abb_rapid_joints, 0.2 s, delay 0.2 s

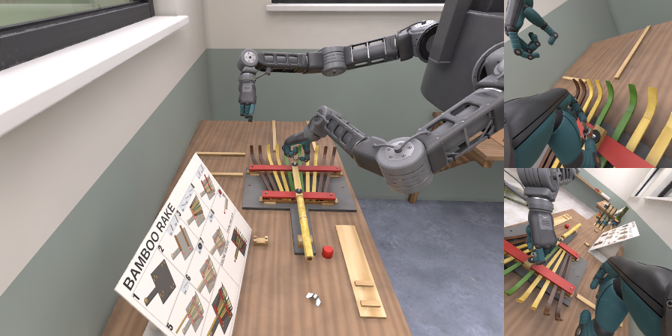R joints 68 20 -52 46 89 -84 -72, 665 -152 180, 0 0 -100, 0 100 0, 25, tips 16 19 106, 16 75 108, 6 43 74, -10 40 66. L joints 57 23 -85 100 29 -62 54, 493 -51 62, 0 -1 -100, -86 51 0, 19, tips 17 -23 106, 17 -70 108, 6 -44 63, -10 -43 56. Torso joints 397. Base. Camera 621 937 650, 3 -84 -54, -100 -4 0
T_ROB_R: MoveAbsJ [68.0,20.1,-51.8,46.3,89.5,-84.4,-72.5], vmax, fine, tool0;
T_ROB_R: g_MoveTo 24.6;
T_ROB_R: Set_thumb [15.9,19.3,106.5];
T_ROB_R: Set_index [16.3,74.7,108.0];
T_ROB_R: Set_middle [6.4,43.2,74.5];
T_ROB_R: Set_ring [-10.2,40.1,66.0];
T_ROB_L: MoveAbsJ [56.7,23.5,-84.8,100.1,29.5,-62.2,53.7], vmax, fine, tool0;
T_ROB_L: g_MoveTo 19.0;
T_ROB_L: Set_thumb [17.0,-23.0,106.3];
T_ROB_L: Set_index [17.1,-69.5,107.9];
T_ROB_L: Set_middle [6.5,-44.4,63.0];
T_ROB_L: Set_ring [-10.2,-42.5,55.8];
Set_torso [397.1];
Set_base [0.0,0.0,0.0];

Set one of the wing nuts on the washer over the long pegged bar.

T_ROB_R: g_MoveTo 24.8;
T_ROB_R: Set_thumb [15.9,19.1,106.4];
T_ROB_R: Set_middle [6.4,43.2,74.6];
T_ROB_R: Set_ring [-10.2,40.1,66.1];
T_ROB_L: MoveAbsJ [56.0,23.3,-85.2,99.3,28.1,-61.5,53.9], vmax, fine, tool0;
T_ROB_L: g_MoveTo 3.6;
T_ROB_L: Set_thumb [17.4,-27.9,105.2];
T_ROB_L: Set_index [18.0,-62.6,105.9];
T_ROB_L: Set_ring [-10.1,-42.6,55.7];
